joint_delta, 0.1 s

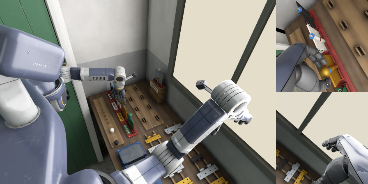R joints -10 68 15 87 -15 -115 -11, 582 -198 1259, 0 0 -100, 100 0 0, 96, tips 15 -12 123, 21 106 124, 4 106 125, -13 107 122, -28 104 102. L joints 67 74 -96 91 62 -90 114, 456 357 988, -1 -41 -91, -3 -91 41, 31, tips 15 -24 124, 24 -69 125, 6 -70 125, -10 -40 66, -21 -39 59. Torso joints 709. Base. Camera 111 -338 1749, 42 63 -66, 83 -55 0

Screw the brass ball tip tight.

R500502500499500499500500t500500500 L484479528486508438702492t500496500i500504500m500504500r500500500l500500500 T499 B500500500
